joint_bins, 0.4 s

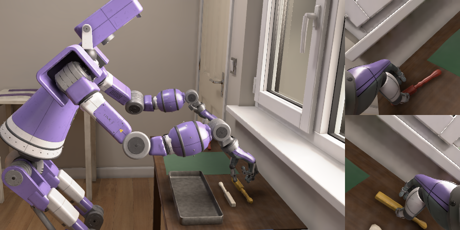R joints 69 16 -10 68 19 -69 1, 676 -251 43, 0 0 -100, 100 4 0, 32, tips 15 24 124, 24 70 125, 6 71 125, -10 40 66. L joints 71 26 -20 67 36 -65 -5, 670 269 42, 0 1 -100, -98 19 0, 32, tips 15 -24 124, 24 -70 125, 6 -70 125, -10 -40 66. Torso joints 393. Base. Camera 271 -1420 584, 12 96 -25, 99 -11 3

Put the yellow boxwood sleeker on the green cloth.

124 126 128 117 127 143 125 85 128 128 128 128 128 128 128 128 128 128 128 128 124 124 127 116 128 142 122 85 128 128 128 128 128 128 128 128 128 128 128 128 128 128 128 128
